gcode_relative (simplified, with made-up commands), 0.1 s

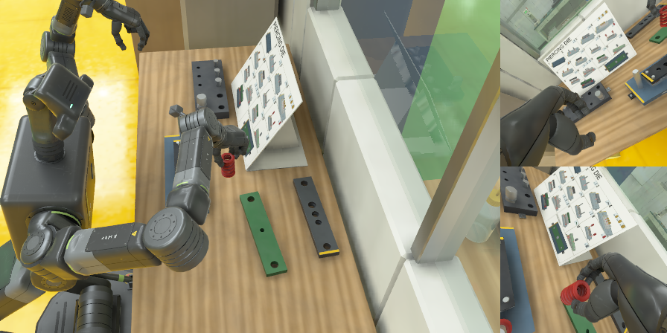R 459 55 177, 0 -1 -100, 76 65 0, 31, tips 15 22 124, 24 68 126, 6 68 125, -10 42 56, -22 42 51. L 217 442 282, 0 0 -100, -100 1 0, 32, tips 15 -23 124, 24 -70 125, 7 -70 125, -10 -40 66, -22 -39 60. Base. Camera 380 -870 1163, 10 66 -74, 99 -13 1

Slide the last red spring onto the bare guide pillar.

T1 G91 G1 X-13.6 Y24.7 Z6.5 A-0.2 B-0.1 C1.2 S16.3
T2 G91 G1 X0.0 Y0.0 Z0.0 A0.0 B0.0 C0.0 S31.8
